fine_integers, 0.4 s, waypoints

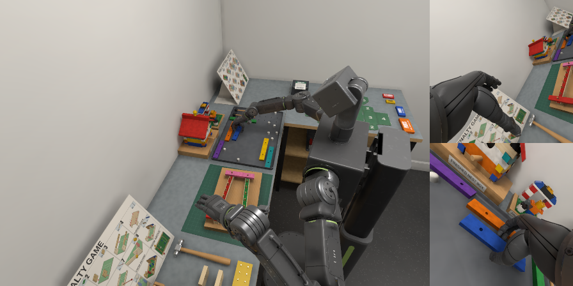R 614 -427 803, 0 0 -100, 99 10 0, 35, tips 13 16 104, 20 63 106, 5 63 105, -8 34 56, -18 33 50. L 330 401 1181, 32 -13 -94, -86 37 -34, 81, tips 13 10 103, 18 -89 104, 3 -90 105, -11 -90 102, -24 -88 86. Base. Camera 90 776 1845, 38 -65 -66, -89 -45 -7
61396,-42714,80266,-20988,-23308,6,3473,1257,1562,10428,1994,6281,10564,543,6308,10505,-827,3365,5571,-1813,3259,5028,33048,40077,118148,-16108,24308,-4300,8060,1266,1036,10330,1773,-8906,10424,334,-8956,10524,-1054,-9009,10211,-2367,-8789,8573,0,0,0

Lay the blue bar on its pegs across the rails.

61479,-42756,79794,-20982,-23305,4,3485,1284,1577,10443,1992,6259,10572,516,6234,10460,-834,3450,5519,-1774,3252,4985,33065,40071,118144,-16106,24307,-4302,8060,1266,1035,10330,1773,-8906,10424,333,-8956,10524,-1054,-9009,10211,-2367,-8789,8573,0,-1,0
